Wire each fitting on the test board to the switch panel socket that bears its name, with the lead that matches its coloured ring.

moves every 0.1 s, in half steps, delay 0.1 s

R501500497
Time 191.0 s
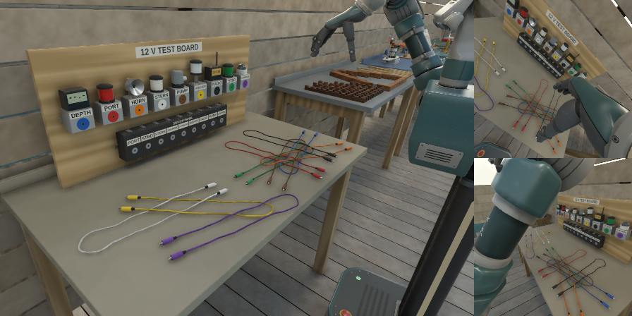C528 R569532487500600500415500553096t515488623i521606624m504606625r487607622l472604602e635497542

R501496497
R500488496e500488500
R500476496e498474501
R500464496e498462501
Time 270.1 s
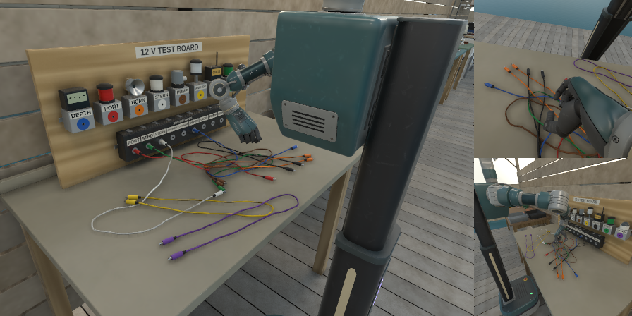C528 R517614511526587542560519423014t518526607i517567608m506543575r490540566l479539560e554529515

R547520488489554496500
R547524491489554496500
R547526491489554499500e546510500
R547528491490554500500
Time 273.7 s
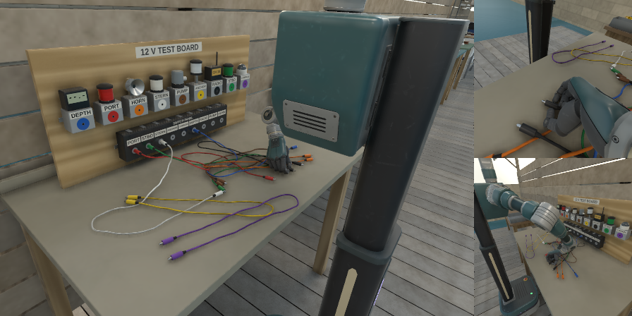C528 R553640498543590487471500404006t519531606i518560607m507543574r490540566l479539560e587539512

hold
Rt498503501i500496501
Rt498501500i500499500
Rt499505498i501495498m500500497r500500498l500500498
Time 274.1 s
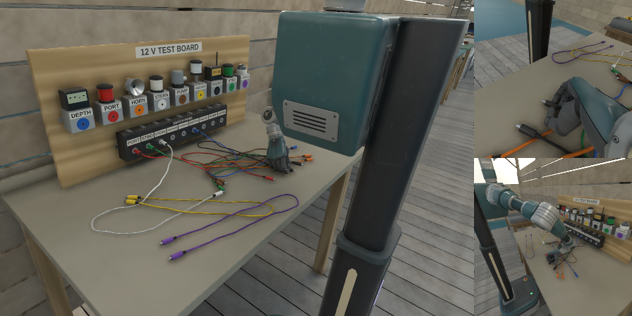C528 R552640498543590487471499404002t519533606i518558607m507543574r490540566l479539560e587539512

Rt500509495i502492495r500500497
Rt500510496i502490496m500500497r500500497l501500497
Rm500500497r500500497
Rm500500497r500500497l501501497
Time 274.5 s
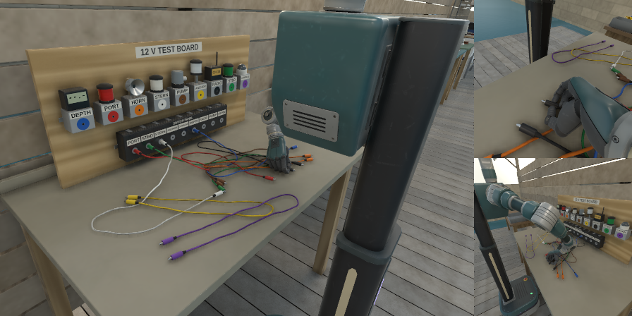C528 R552640498543590487471500404001t520534605i520557606m507543571r490540563l479539557e586539512

Rm500500497r500500497
hold
Rm500500497r500501497l500500498
hold
Rm500500497l500500498
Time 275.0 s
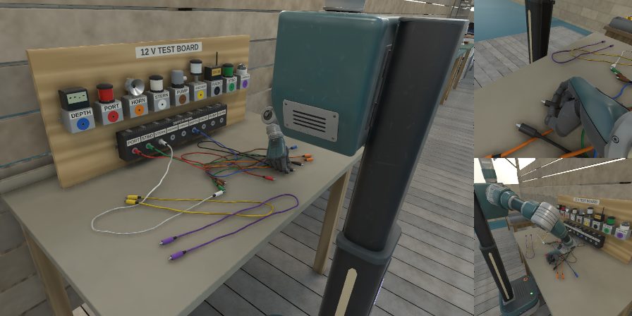C528 R552640498542590487471499404001t520534605i520557607m507543567r490540559l479540554e586539512

Rm500500497r500501498l500501498
hold
R503504498t500517491i502485491m500501500r499502499
R503498498t502526482i505477482r499501500
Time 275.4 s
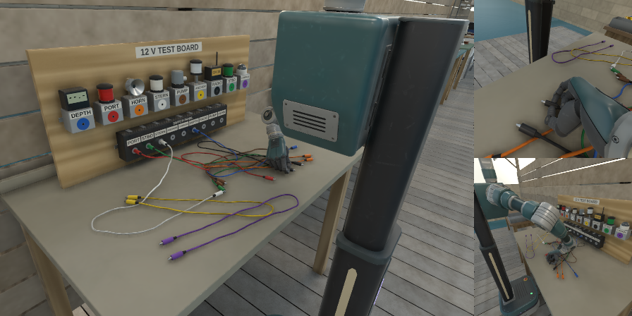C528 R552640498542590487471499404001t519535605i520557607m507543563r490542556l479541551e586539512

R503482498503496500500t503528479i506475479m500501500l500501500
R500456497503494500500t504529479i506473478r500501500
R493440498504482499500t503525483i506475482m500501498r500501499l500501499
R486440501508464497500t502521486i505478485m500501497r500501498l500501498
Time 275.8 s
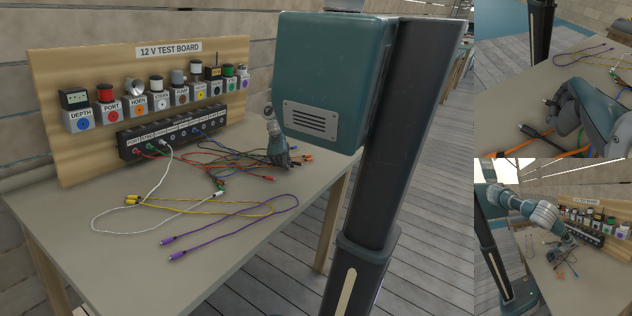C528 R553635498543590489475501403000t519537605i519557607m507545564r490543556l478542551e589537512

R475450507510452497500t501517489i504481487r500501498e469482512
R464462513510448500500t501515492i503484490e453486514
R457476516510448500500t502518489i504481487m500500501
R455486518510450500500t502521486i504479484r500500501l500499501
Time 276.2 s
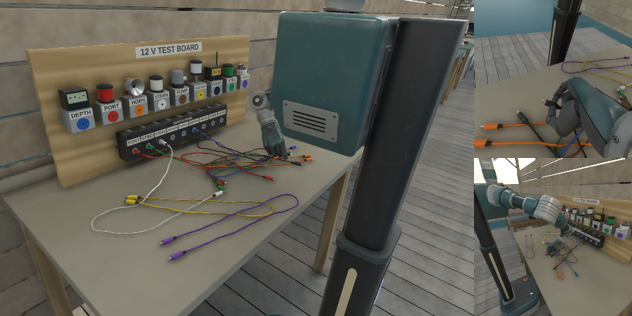C528 R546625501543590511509507401000t518536606i519557608m507546561r490544554l478543550e584532514

R455490518510450503500t502518489i503482488
R457492519510448503500t502514492i503485491
R458494521511448504500
R458494521509448505500l501500500
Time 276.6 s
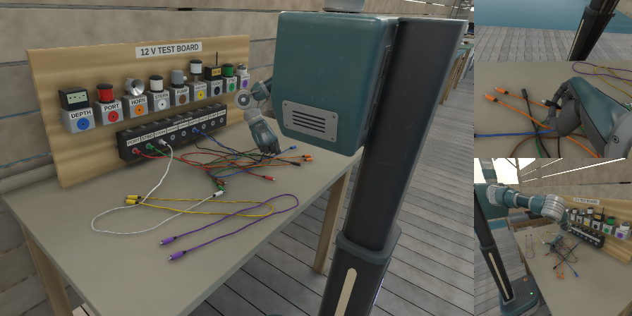C528 R537623507534589531545514412000t518536606i519557608m507546562r490544556l477542550e572532516

R458494521508448507500
R458494521508450507500
R456494522508450507500
R456494522506448508500
